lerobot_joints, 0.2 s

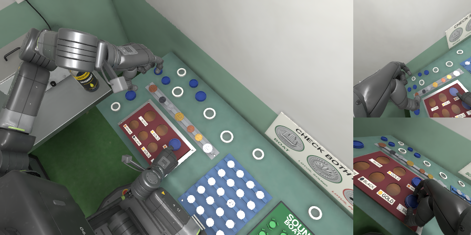R joints 54 23 -84 121 19 -82 88, 364 45 10, -4 24 -97, 99 16 0, 22, tips 16 20 107, 17 72 108, 6 44 68, -10 41 61, -21 40 55. L joints 105 37 -61 108 75 -108 64, 458 144 382, 0 -1 -100, -100 -1 0, 42, tips 15 -8 118, 16 -86 119, 6 -44 75, -10 -41 66, -21 -39 59. Torso joints 279. Base. Camera 337 -203 911, 19 35 -92, 76 -64 -9
{"right_j1.pos": 54.5, "right_j2.pos": 23.2, "right_j3.pos": -84.2, "right_j4.pos": 120.6, "right_j5.pos": 18.6, "right_j6.pos": -81.8, "right_j7.pos": 88.0, "right_grip.pos": 23, "right_thumb_x.pos": 16.5, "right_thumb_y.pos": 20.2, "right_thumb_z.pos": 106.8, "right_index_x.pos": 16.8, "right_index_y.pos": 71.9, "right_index_z.pos": 107.9, "right_middle_x.pos": 6.0, "right_middle_y.pos": 43.6, "right_middle_z.pos": 67.9, "right_ring_x.pos": -9.5, "right_ring_y.pos": 41.2, "right_ring_z.pos": 60.6, "right_little_x.pos": -20.8, "right_little_y.pos": 40.0, "right_little_z.pos": 54.9, "left_j1.pos": 104.8, "left_j2.pos": 37.4, "left_j3.pos": -60.8, "left_j4.pos": 108.0, "left_j5.pos": 74.6, "left_j6.pos": -108.2, "left_j7.pos": 63.7, "left_grip.pos": 44, "left_thumb_x.pos": 15.4, "left_thumb_y.pos": -8.1, "left_thumb_z.pos": 117.9, "left_index_x.pos": 15.6, "left_index_y.pos": -86.3, "left_index_z.pos": 119.4, "left_middle_x.pos": 6.2, "left_middle_y.pos": -43.9, "left_middle_z.pos": 74.6, "left_ring_x.pos": -10.1, "left_ring_y.pos": -40.5, "left_ring_z.pos": 65.8, "left_little_x.pos": -21.1, "left_little_y.pos": -38.8, "left_little_z.pos": 59.2, "t1.pos": 278.9, "forward.pos": 0.0, "left.pos": 0.0, "turn_left.pos": 0.0}

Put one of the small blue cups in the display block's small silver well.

{"right_j1.pos": 54.7, "right_j2.pos": 23.2, "right_j3.pos": -83.9, "right_j4.pos": 120.9, "right_j5.pos": 19.1, "right_j6.pos": -82.1, "right_j7.pos": 88.0, "right_grip.pos": 25, "right_thumb_x.pos": 16.5, "right_thumb_y.pos": 18.7, "right_thumb_z.pos": 106.8, "right_index_x.pos": 16.8, "right_index_y.pos": 73.4, "right_index_z.pos": 107.9, "right_middle_x.pos": 6.0, "right_middle_y.pos": 43.6, "right_middle_z.pos": 67.8, "right_ring_x.pos": -9.7, "right_ring_y.pos": 40.9, "right_ring_z.pos": 60.8, "right_little_x.pos": -20.3, "right_little_y.pos": 39.9, "right_little_z.pos": 54.8, "left_j1.pos": 103.8, "left_j2.pos": 39.4, "left_j3.pos": -68.0, "left_j4.pos": 106.4, "left_j5.pos": 71.7, "left_j6.pos": -100.0, "left_j7.pos": 65.5, "left_grip.pos": 44, "left_thumb_x.pos": 15.3, "left_thumb_y.pos": -7.9, "left_thumb_z.pos": 117.9, "left_index_x.pos": 15.5, "left_index_y.pos": -86.4, "left_index_z.pos": 119.4, "left_middle_x.pos": 6.2, "left_middle_y.pos": -43.9, "left_middle_z.pos": 74.5, "left_ring_x.pos": -10.2, "left_ring_y.pos": -40.7, "left_ring_z.pos": 65.6, "left_little_x.pos": -20.7, "left_little_y.pos": -38.7, "left_little_z.pos": 59.2, "t1.pos": 278.6, "forward.pos": 0.0, "left.pos": 0.0, "turn_left.pos": 0.0}
